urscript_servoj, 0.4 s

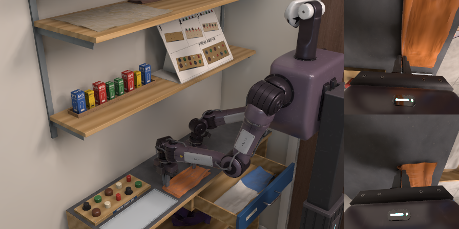R joints 33 -11 -30 42 -39 -67 156, 513 68 836, 0 13 -99, -100 -3 -1, 3. L joints 13 4 7 72 -27 -84 -70, 511 265 839, 0 0 -100, -100 -3 0, 3. Torso joints 886. Base. Camera -543 1366 1966, 60 -66 -45, -74 -67 -1
servoj([0.5800, -0.1962, -0.5190, 0.7338, -0.6746, -1.1759, 2.7242]) # right
rq_move(248) # right
servoj([0.2291, 0.0706, 0.1238, 1.2522, -0.4632, -1.4711, -1.2205]) # left
rq_move(247) # left
set_torso([0.886])
set_base([0.000, 0.000, 0.0000])

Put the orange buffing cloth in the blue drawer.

servoj([0.4554, -0.1599, -0.5053, 1.0003, -0.6984, -1.2997, 2.7498]) # right
rq_move(255) # right
servoj([0.1324, 0.0374, 0.1551, 1.4417, -0.4340, -1.5153, -1.2694]) # left
rq_move(255) # left
set_base([0.000, 0.000, 0.0003])
